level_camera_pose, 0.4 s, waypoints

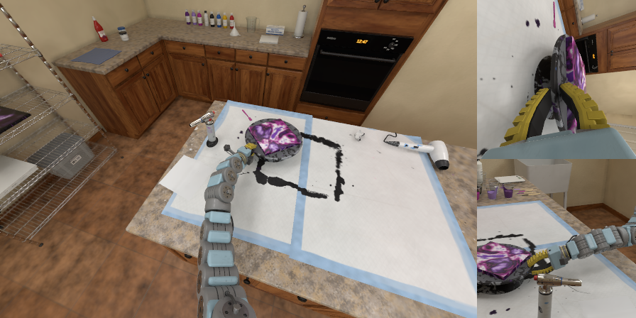R 74 677 608, 48 37 79, 19 -93 32, 13. Camera 1666, 0 78 62, 100 0 0
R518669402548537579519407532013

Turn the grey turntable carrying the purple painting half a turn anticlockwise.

R525670394531538587513407536009
